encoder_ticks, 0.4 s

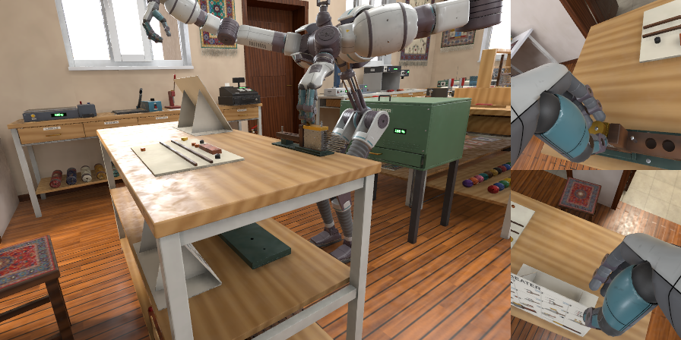R joints 132 35 -68 41 -93 110 -169, 853 -382 1299, -52 19 -83, 86 11 -50, 30, tips 21 33 153, 30 83 154, 6 83 154. L joints 121 91 -104 127 47 -74 83, 575 516 928, 0 -2 -100, -78 -63 1, 18, tips 22 -39 153, 34 -78 155, 9 -77 154. Torso joints 429. Camera 1108 1272 1034, -39 -88 -29, -91 42 -4
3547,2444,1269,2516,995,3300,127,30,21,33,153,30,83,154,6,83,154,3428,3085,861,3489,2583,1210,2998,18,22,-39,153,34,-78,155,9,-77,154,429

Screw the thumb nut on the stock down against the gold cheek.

3549,2443,1269,2516,995,3301,127,29,21,33,153,30,83,154,6,83,154,3461,3156,842,3430,2791,1482,2457,3,22,-48,151,33,-71,153,9,-73,152,428
